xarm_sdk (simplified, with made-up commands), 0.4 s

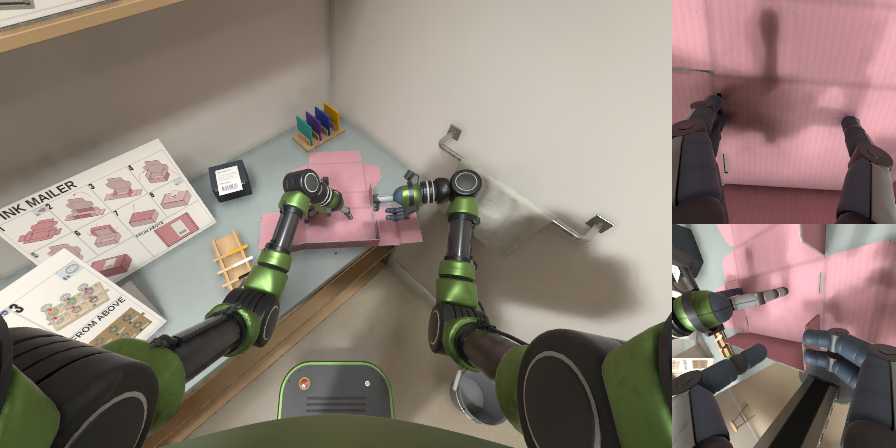R 567 -131 119, 11 59 -80, 6 -81 -59, 35, tips 0 -25 129, 12 26 131, -12 27 132. L 618 25 17, 18 3 -98, 4 -100 -2, 126, tips 0 75 145, 12 -74 147, -12 -73 147. Base. Head 0 58. Camera 100 0 800, 53 0 -85, 0 -100 0
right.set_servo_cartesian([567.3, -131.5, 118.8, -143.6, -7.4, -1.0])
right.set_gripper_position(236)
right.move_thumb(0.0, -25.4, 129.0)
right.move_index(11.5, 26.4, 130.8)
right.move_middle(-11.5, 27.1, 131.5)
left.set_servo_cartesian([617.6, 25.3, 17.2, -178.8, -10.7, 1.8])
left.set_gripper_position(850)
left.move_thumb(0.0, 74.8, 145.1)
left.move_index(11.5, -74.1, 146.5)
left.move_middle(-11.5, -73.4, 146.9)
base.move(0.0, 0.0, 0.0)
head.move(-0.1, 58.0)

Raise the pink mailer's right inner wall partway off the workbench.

right.set_servo_cartesian([594.7, -233.7, 79.5, -167.1, -24.5, -0.9])
right.set_gripper_position(250)
right.move_thumb(0.0, -27.7, 129.2)
right.move_index(11.5, 26.8, 130.4)
right.move_middle(-11.5, 26.0, 130.3)
left.set_servo_cartesian([613.5, 26.8, 3.2, -175.9, -10.0, 0.5])
left.set_gripper_position(783)
left.move_thumb(0.0, 67.0, 147.8)
left.move_middle(-11.5, -69.2, 148.4)
base.move(0.0, 0.1, 0.0)
